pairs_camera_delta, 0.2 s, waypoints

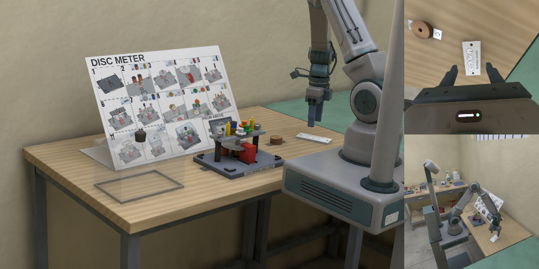R 375 -47 2020, -4 95 31, 46 -25 85, 68. Base. Camera 631, 5 -95 -31

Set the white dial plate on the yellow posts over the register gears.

position x=+1 y=+26 z=+11 rotation rx=+0.1 ry=+0.9 rz=+0.5
